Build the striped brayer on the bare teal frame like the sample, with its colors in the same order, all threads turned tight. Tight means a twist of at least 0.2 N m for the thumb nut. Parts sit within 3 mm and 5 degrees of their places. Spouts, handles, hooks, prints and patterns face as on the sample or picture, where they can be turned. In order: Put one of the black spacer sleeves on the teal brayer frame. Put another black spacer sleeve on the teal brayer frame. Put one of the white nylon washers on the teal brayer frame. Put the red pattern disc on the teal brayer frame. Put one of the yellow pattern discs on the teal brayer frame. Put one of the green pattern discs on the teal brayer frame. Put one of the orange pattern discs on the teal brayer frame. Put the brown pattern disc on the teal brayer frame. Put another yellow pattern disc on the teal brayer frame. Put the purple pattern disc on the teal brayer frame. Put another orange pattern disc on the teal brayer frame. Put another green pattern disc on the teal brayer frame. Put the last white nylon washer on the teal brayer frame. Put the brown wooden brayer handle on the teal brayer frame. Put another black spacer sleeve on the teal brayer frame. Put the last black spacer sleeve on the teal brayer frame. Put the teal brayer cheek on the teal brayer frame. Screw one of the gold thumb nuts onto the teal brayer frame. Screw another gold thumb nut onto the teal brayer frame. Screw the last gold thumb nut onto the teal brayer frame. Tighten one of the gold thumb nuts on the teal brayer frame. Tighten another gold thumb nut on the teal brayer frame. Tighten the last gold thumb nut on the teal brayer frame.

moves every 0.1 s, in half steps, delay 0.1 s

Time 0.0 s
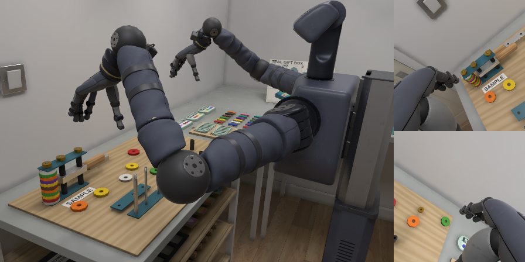C521 R491572583500600500413500549096t515488623i521606624m504606625r487607622l472604602e571567606 L445574444500600500587500451096t515512623i521394624m504394625r487393622l472396602e497576378

hold
R500496500 L500496500
R500488500e500490500 L500488500e500490500
R500478500e500478500 L500478500e500478500
R502468499e501468502 L502468499e501466497
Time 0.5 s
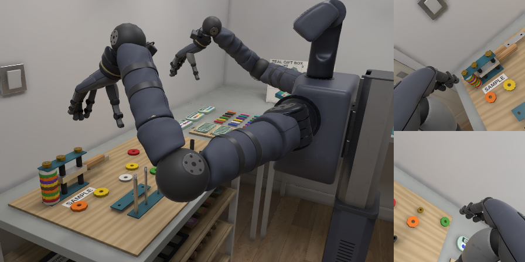C521 R491570583500600500413500549096t515488623i521606624m504606625r487607622l472604602e571566605 L445572444500600500587500451096t515512623i521394624m504394625r487393622l472396602e497576379

R502460499e500458500 L502460499e502458499
R500450500e500450500 L500450500e498452501
R500446500e497450499 L500444500e494454506
R500448500e497452499 L500448500e496456506
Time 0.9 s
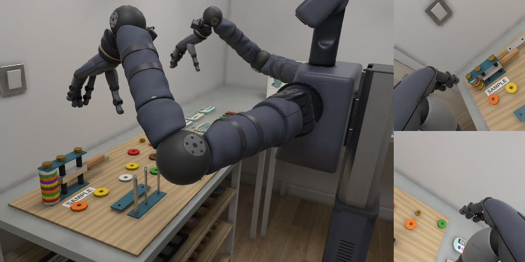C521 R491561583500600500413500549096t515488623i521606624m504606625r487607622l472604602e571557605 L445563444500600500587500451096t515512623i521394624m504394625r487393622l472396602e497567379

R500450500e499452498 L501450502e499454503
R500460500e500460500 L500460500e502458499
R502460499e500460500 L502460499e502460499
R500454500e500456500 L500456500e500456500
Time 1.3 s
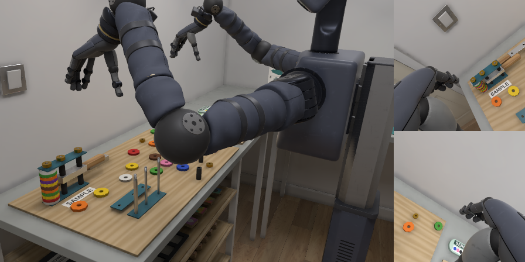C521 R491551583500600500413500549096t515488623i521606624m504606625r487607622l472604602e571548605 L445553444500600500587500451096t515512623i521394624m504394625r487393622l472396602e496558379

R500456500e500456500 L500456500e500456500
R500458500e500458500 L500458500e500458500
R500458500e500458500 L500458500e500458500
R501458502e503458501 L500458500e502456499
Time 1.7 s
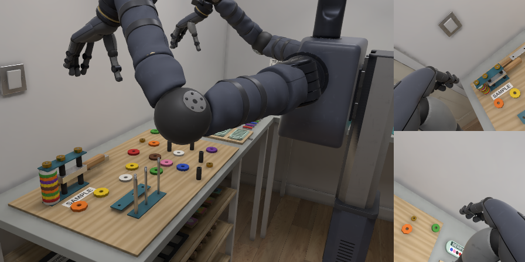C521 R491542583500600500413500549096t515488623i521606624m504606625r487607622l472604602e571538605 L445544444500600500587500451096t515512623i521394624m504394625r487393622l472396602e496549379

R502456499e501456502 L500456500e502456499
R502454499e500454500 L502454499e500454500
R500454500e500456500 L503454501e500456500
R500456500e500456500 L500454500e500454500
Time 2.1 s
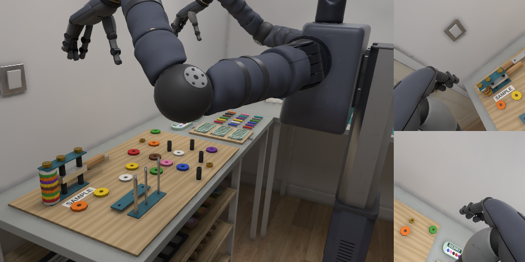C521 R491532583500600500413500549096t515488623i521606624m504606625r487607622l472604602e571529605 L445534444500600500587500451096t515512623i521394624m504394625r487393622l472396602e496539379

R500456500e500454500 L500454500e500454500
R500456500e500456500 L500456500e500456500
R500460500e501460502 L500462500e503458497
R500470500e503466503 L500470500e507458491
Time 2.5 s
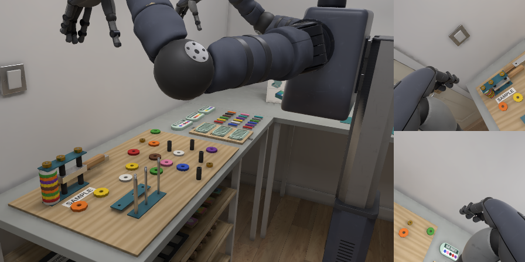C521 R491523583500600500413500549096t515488623i521606624m504606625r487607622l472604602e571519605 L445525444500600500587500451096t515512623i521394624m504394625r487393622l472396602e496530379

R500482500e503478503 L500482500e507472491
hold
hold
L500498500
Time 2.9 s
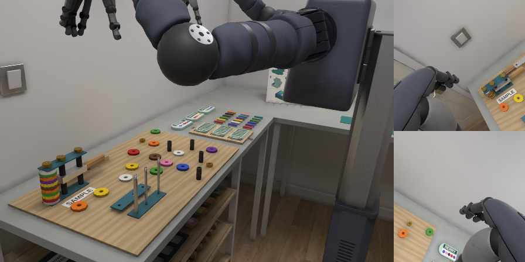C521 R491520582500600500413500549096t515488623i521606624m504606625r487607622l472604602e571514606 L445522444500600500587500451096t515512623i521394624m504394625r487393622l472396602e498524378

hold
hold
B500500501
B500500507
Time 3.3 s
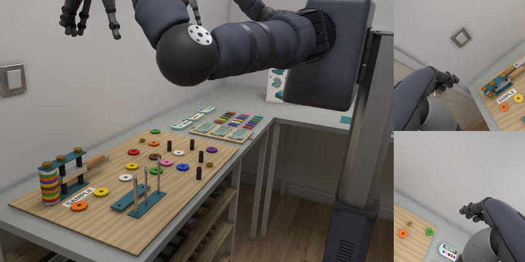C521 R491520583500600500413500549096t515488623i521606624m504606625r487607622l472604602e571514605 L445522444500600500587500451096t515512623i521394624m504394625r487393622l472396602e497524378

B501500517
R500500500 B502500529
R499500496 B503500541
L498500494 B503500551
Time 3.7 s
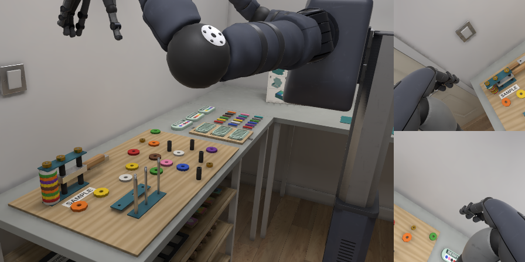C521 R484520577500600500410500543096t515488623i521606624m504606625r487607622l472604602e565514604 L447522435500600500590500456096t515512623i521394624m504394625r487393622l472396602e501524374

R498498494 L500500494 B503500559
B504500566
R501498497 B505500573
B505500577
